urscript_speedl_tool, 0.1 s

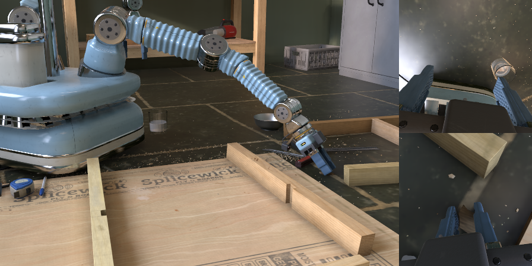R 401 503 1339, 54 76 -35, -53 0 -85, 27. L -286 218 1995, 0 100 0, 89 0 -46, 94. Camera 523, 0 28 96, 100 1 0

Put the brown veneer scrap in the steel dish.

speedl(in_tool([0.015, 0.000, -0.016, 0.00, 0.00, 0.00]), a=5) # right
rq_move(184) # right
speedl(in_tool([0.000, 0.000, 0.000, 0.00, 0.00, 0.00]), a=5) # left
rq_move(0) # left
